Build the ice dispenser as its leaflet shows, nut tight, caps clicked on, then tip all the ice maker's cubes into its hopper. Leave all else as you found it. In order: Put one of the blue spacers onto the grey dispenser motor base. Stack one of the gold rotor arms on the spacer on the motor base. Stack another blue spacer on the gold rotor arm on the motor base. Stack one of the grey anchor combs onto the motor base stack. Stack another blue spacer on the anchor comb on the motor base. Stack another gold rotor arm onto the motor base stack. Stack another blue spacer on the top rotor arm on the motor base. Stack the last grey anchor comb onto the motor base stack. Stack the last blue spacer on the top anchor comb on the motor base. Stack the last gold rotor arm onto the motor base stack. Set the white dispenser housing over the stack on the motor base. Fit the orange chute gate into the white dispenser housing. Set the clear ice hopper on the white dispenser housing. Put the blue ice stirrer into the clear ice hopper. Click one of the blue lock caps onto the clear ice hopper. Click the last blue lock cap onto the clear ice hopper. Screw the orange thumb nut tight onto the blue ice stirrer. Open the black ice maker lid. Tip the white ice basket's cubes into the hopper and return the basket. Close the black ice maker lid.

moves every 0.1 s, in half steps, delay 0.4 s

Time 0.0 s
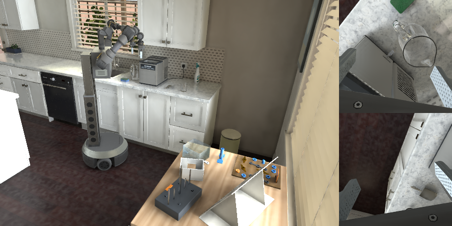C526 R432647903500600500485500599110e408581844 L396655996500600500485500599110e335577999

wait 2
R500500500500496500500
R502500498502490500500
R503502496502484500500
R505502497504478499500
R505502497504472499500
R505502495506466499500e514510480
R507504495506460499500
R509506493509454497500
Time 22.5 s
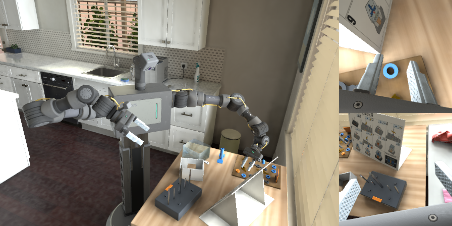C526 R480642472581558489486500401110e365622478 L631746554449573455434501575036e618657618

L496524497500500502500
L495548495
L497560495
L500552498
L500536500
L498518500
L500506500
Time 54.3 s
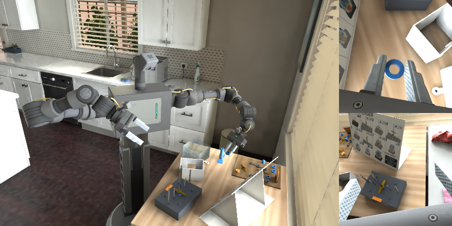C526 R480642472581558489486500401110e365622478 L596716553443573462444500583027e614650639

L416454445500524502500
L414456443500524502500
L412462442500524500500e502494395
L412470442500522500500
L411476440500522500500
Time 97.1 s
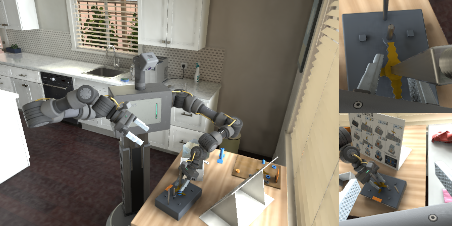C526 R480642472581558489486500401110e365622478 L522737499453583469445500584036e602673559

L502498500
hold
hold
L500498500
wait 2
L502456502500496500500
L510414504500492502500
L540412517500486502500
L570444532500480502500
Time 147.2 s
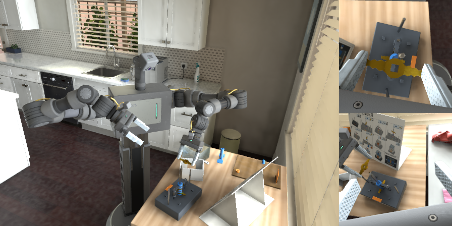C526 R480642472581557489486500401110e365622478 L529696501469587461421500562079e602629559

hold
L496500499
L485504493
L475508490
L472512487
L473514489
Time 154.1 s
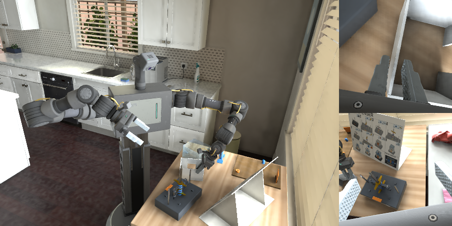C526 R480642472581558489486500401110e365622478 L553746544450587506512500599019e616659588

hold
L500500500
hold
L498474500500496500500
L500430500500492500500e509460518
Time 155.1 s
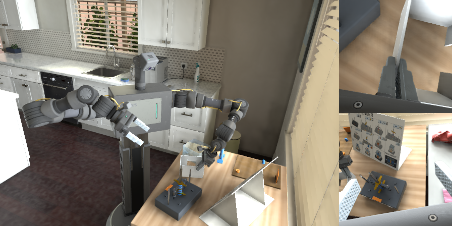C526 R480642472581558489486500401110e365622478 L553735544450587503507500600003e618652591

L487402457502468502500
L484412451500462500500e493456493
L481416442500460500500e488454478
L479418435500460500500e487454469
L478418429500460502500
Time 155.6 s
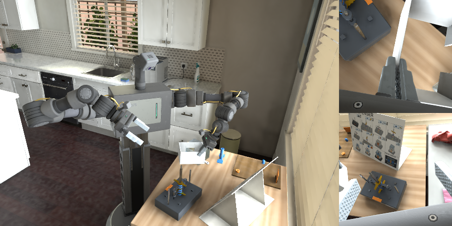C526 R480642472581558489486500401110e365622478 L551709539450587496491500600003e618642595

L480422430500460500500
L479430434500460500500
L479442434500460500500
L478454427498460502500
L475480419500460500500
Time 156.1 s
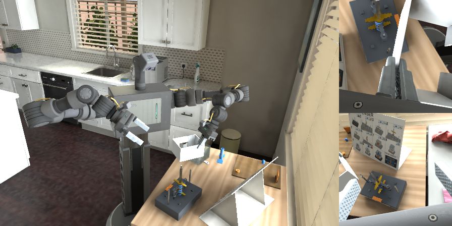C526 R480642472581558489486500401110e365622478 L546686522456587478454500589003e614629587

L474514412500460500500
L478528427500468500500e471496434
L488520461
L499506492498494500500
L503500505
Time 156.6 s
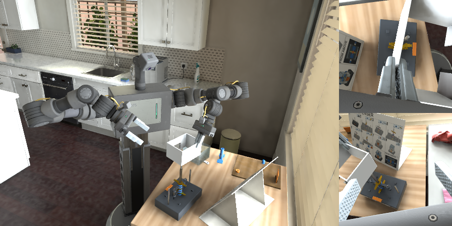C526 R480642472581558489486500401110e365622478 L541677505465587465429500570003e609622576

L503498505500500502500
hold
hold
hold
L498500502
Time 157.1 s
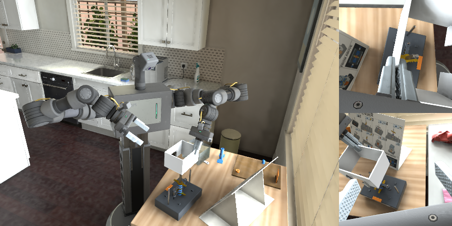C526 R480642472581558489486500401110e365622478 L539681498470587460421500561003e604621567

L499508504
L499522504498502500500
L502544500
L500564498500500500500
L500578500
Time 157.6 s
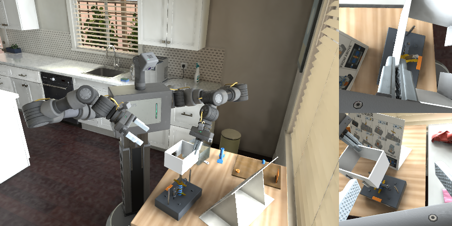C526 R480642472581558489486500401110e365622478 L539681497469587461421500562003e605621567

L500582502
L500582502
L500582502e502548490
L500580502
L500580500
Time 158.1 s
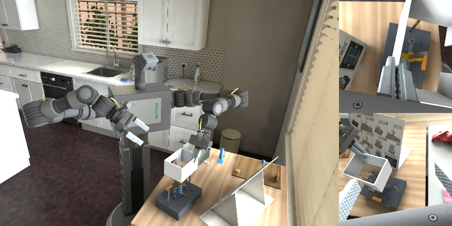C526 R480642472581558489486500401110e365622478 L539697497469587461421500562003e606632565

L500578502
L500568500
L500556500
L500546502
L500530502
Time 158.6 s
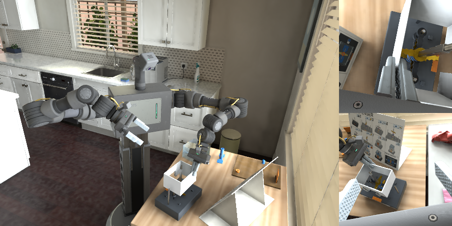C526 R480642472581558489486500401110e365622478 L539719497470587461421500562003e607646562

L500514502
hold
hold
hold
L500504502
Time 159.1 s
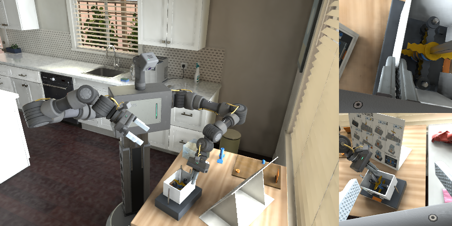C526 R480642472581558489486500401110e365622478 L539729498469587461421500562003e607653562

L500508502
L500512502
L500510500
L500510500
L500510500
L500512502
L500512500
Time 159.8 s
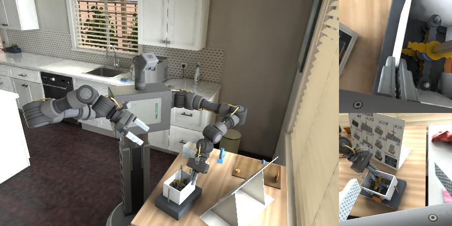C526 R480642472581558489486500401110e365622478 L539730498469587461421500562003e607654562

L500498500
hold
hold
hold
hold
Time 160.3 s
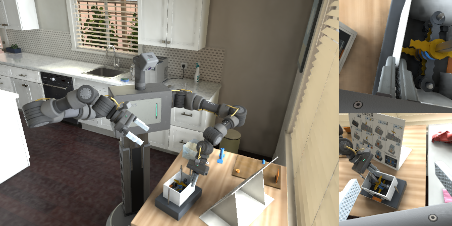C526 R480642472581558489486500401110e365622478 L539733498469587461421500562003e607656563

hold
L500500500500500500517
L500500500
hold
hold
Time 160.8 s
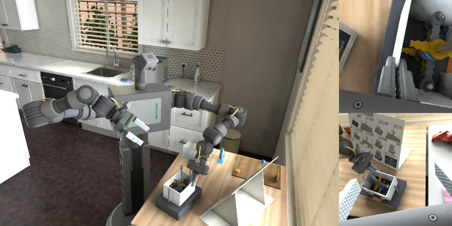C526 R480642472581558489486500401110e365622478 L539733498469587461421500562003e607656562

hold
hold
L502494502500500500540
L519470507500494500540
L542446513500488498540
L566446519502476498533
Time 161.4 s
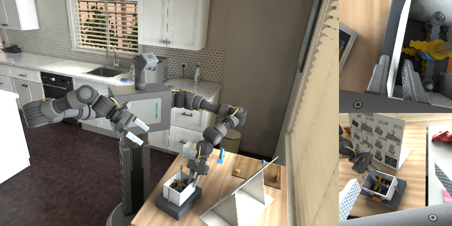C526 R480642472581558489486500401110e365622478 L539733498469587461421500562020e607656562

L581464524504466501500
L597476529504462501500
L608480531504462501500
L612482535504462499500e525480581
L612482535504462499500e519480576
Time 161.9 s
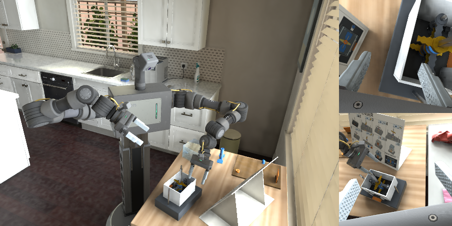C526 R480642472581557489486500401110e365622478 L547724500474587459416501555078e610650568

L612478535504462499500
L610480535504462499500
L610480533504462499500
L610482535504462501500
L612480535504462501500
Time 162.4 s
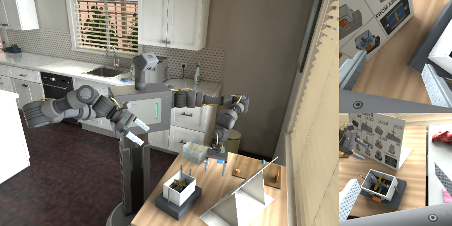C526 R480642472581557489486500401110e365622478 L576718509489589455402499521082e617645592

L612480535504462499500
L609480537504462499500e500490536
L611480537504462499500e499488530
L611482537504462499500
L611488537504462499500
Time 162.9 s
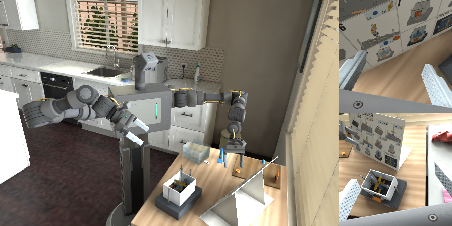C526 R480642472581557489486500401110e365622478 L602714517502590457400498491082e619645604

L611498537504460499500
L609510537504460499500
L608524535504460501500
L606536534502460500500
L602548534502462500500
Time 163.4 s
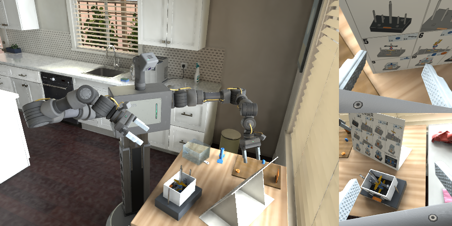C526 R480642472581557489486500401110e365622478 L630709526516591463409499458082e619643612

L598554533502462502500
L596556533502462502500e500512464
L596556533502462500500e498510451
L596556533504462501500e499518435
L590554530502464500500
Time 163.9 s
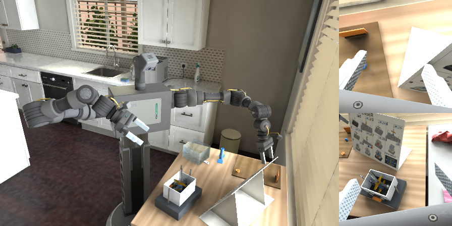C526 R480642472581557489486500401110e365622478 L657716536526593473429500430082e619646611

L558536518502478500500
L523514506
L502500498500498498500
L498498500
hold
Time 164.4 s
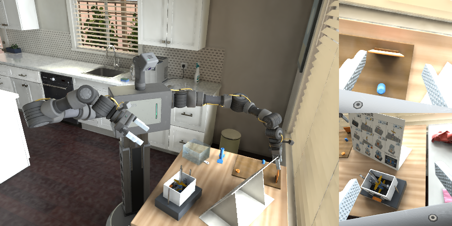C526 R480642472581558489486500401110e365622478 L681730544530594484456499410082e618650597

hold
hold
hold
L500502498
hold
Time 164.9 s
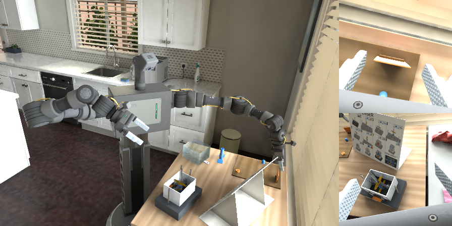C526 R480642472581557489486500401110e365622478 L684732545532594486460500409082e618652594

hold
hold
L498524502500502500500
L498548502500504500500
L498560502
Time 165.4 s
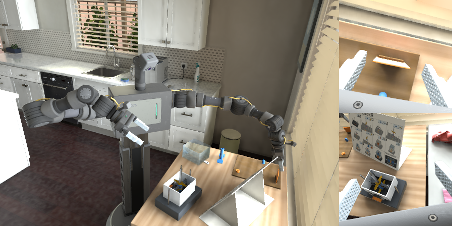C526 R480642472581557489486500401110e365622478 L685732545532594486459500409082e618652593

L500552500
L498536500
L498518500
hold
hold
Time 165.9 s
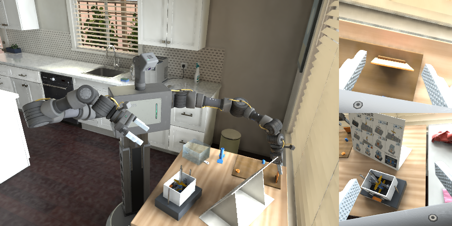C526 R480642472581558489486500401110e365622478 L684741545531594486458500409082e617657592

L500500500500500500485
hold
L500500500
hold
hold
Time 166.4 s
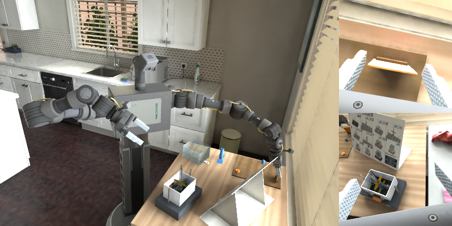C526 R480642472581557489486500401110e365622478 L684745545531594486458500409082e617659592

hold
L500492500500500500495
L500456500
L500414500
L494388501
L484388499500502500500
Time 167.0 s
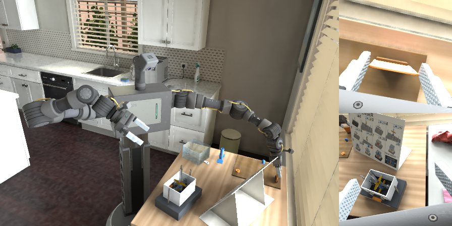C526 R480642472581558489486500401110e365622478 L684745545531594486458500409071e617658592

L463400494
L439418488502504502500
L416442482
L402466479500504500500
L392482478500504500500e501490529
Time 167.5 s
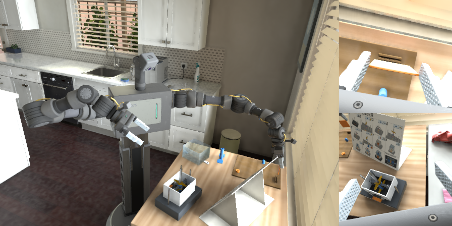C526 R480642472581557489486500401110e365622478 L683725545532594485457500410071e618648597

L388488477500504502500e499480518
L387490475500504502500e497470504
L388492477502504502500e495464493
L388490477502504502500e493458479
L386490477502504502500e492454474
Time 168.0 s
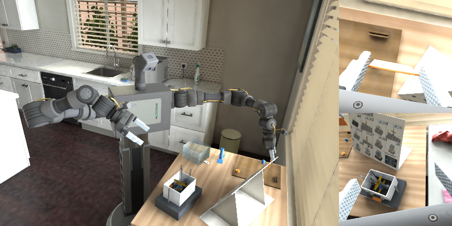C526 R480642472581558489486500401110e365622478 L662711540532594484455500411071e619643607

L386492477500504502500e490456464
L386492477500504502500e488460453
L388492477502504502500e483454444
L388490477502504502500e479452435
L387490475500504502500e472446428
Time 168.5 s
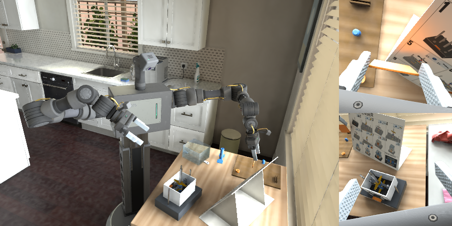C526 R480642472581558489486500401110e365622478 L634708534531594483451500413071e618634605

L388490477500504502500e463444421
L388490477502504500500e458446414
L388490477502504500500e454456411
L388490477502504502500e444458409
L390490477500504502500e430444413
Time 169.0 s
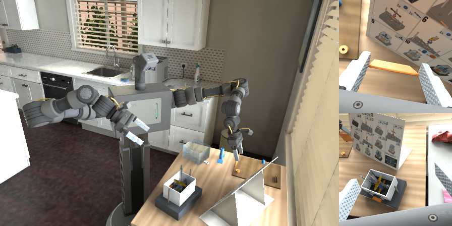C526 R480642472581558489486500401110e365622478 L607705529530594482448500414071e613622591

L388490477500504502500e418444411
L390488479500504500500e415454415
L388488477500504500500e414466418
L390490477500504500500e410472424
L390490477502504502500e408476432
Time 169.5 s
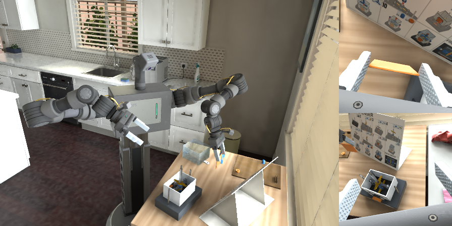C526 R480642472581558489486500401110e365622478 L576703522529594481445500416071e595605564

L390488477500504502500e405478439
L390488477500504502500e402480447
L390490477500504500500
L390494477500504500500
L392504478500506500500
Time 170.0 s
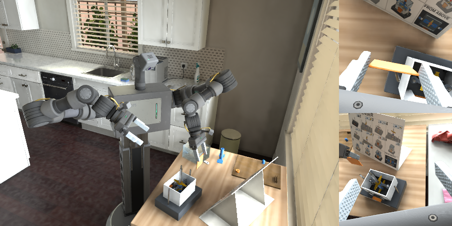C526 R480642472581558489486500401110e365622478 L548700516528594481443500418071e571598545

L408530480
L427560486500504502500
L459588491e450568449
L485596495e467572456
L500566500
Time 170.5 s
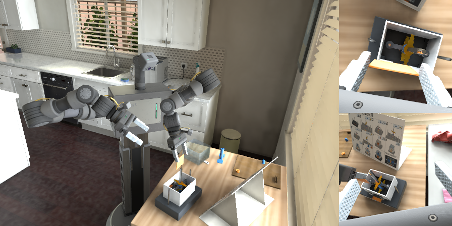C526 R480642472581558489486500401110e365622478 L520699511528594480439501421071e546598532

L502526502
L502502502
hold
hold
hold
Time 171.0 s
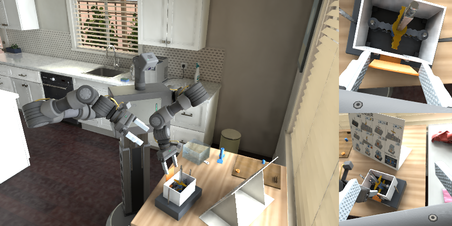C526 R480642471581558489486500401110e365622478 L512717509527594479439500421071e538611523

hold
L502498500
hold
hold
hold
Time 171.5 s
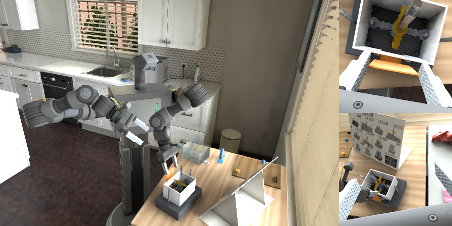C526 R480642472581557489486500401110e365622478 L512717509527594479438500421071e538611523

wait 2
L504502499500502500500
L507506495
L507508495500502498500
L507508495
L505506495500502500500
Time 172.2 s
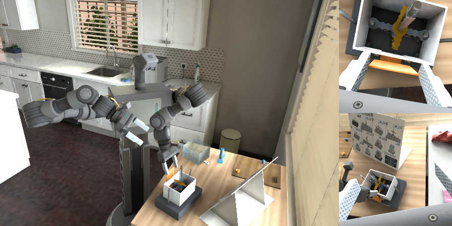C526 R480642472581557489486500401110e365622478 L513717509527594479438500421071e539611523

L505508495
L502510498
L502510500
L500510500
L500510500
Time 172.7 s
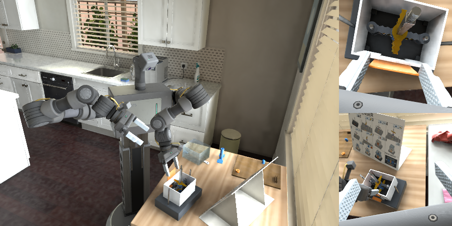C526 R480642472581557489486500401110e365622478 L514719508527594479437501422071e540613523

L500512500
L500512500
L500510500
L500510502
L500510502
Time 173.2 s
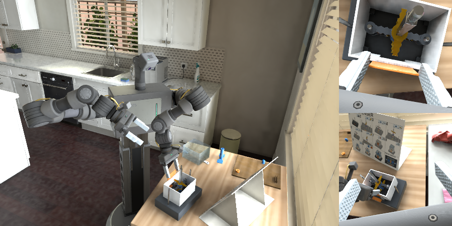C526 R480642472581557489486500401110e365622478 L515721507527594479437500422071e540615522

L500512500
L500510500
L502508500
hold
hold
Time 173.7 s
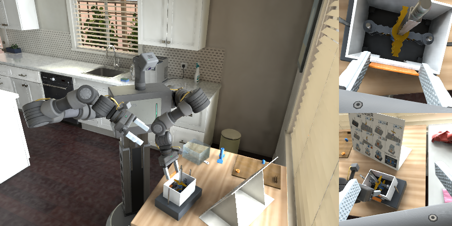C526 R480642472581558489486500401110e365622478 L514725508527594479437500422071e540618521

hold
hold
hold
hold
L498500502
hold
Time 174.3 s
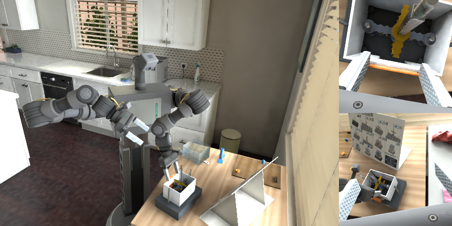C526 R480642472581557489486500401110e365622478 L515726507527594479437500422071e540619520

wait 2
L500500500500500500511
L502492500502502500490
L502454498500504500490
L502412498498508500490
L508388501498510498460e520402550
L517390505498512498500
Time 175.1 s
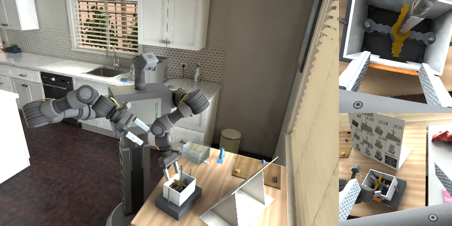C526 R480642472581558489486500401110e365622478 L514726508527594479437500422071e539619520

L517432505498510498460
L510476502500504500472
hold
L501504496
hold
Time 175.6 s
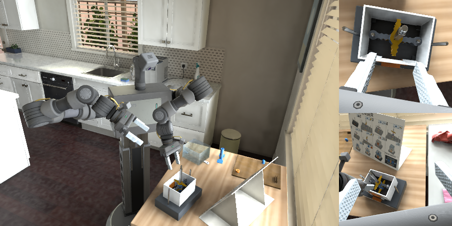C526 R479642472581557489486500401110e365622478 L517704508526593475431500428041e545599531

L500500502
hold
L515484505498504500500
L537466506498510500500
L563470511496520497500
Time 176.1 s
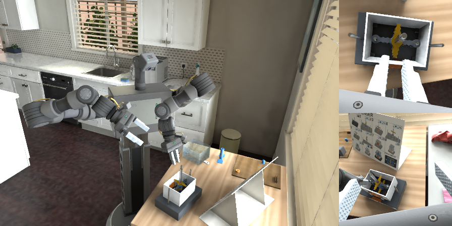C526 R480642471581558489486500401110e365622478 L517703507526593476430500428020e546600531

L584492516494530497500
L598514521492534497500
L602524519492534497500
L604528520492532497500e627546564
L604528520492532497500
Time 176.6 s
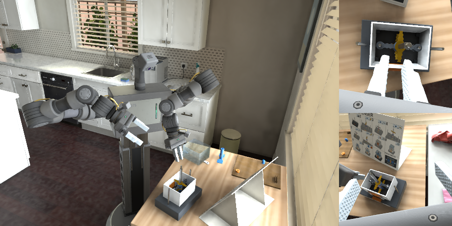C526 R479642471581557489486500401110e365622478 L524698509525593472426500433020e554596536

L601526525490532496500
L600528531490534496500
L595528538490536496500
L590530546491538494500
L578530556491538494500e579598692
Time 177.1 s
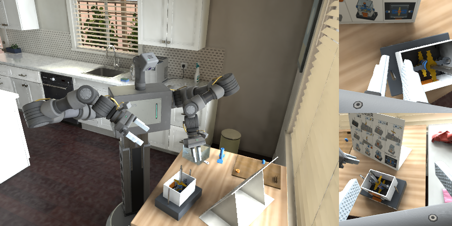C526 R480642471581557489486500401110e365622478 L549704513517590460409498458020e586606551

L564530566490538496500
L546528575490538500500
L537530583489538502500
L523528591491538503500
L512530599491538503500
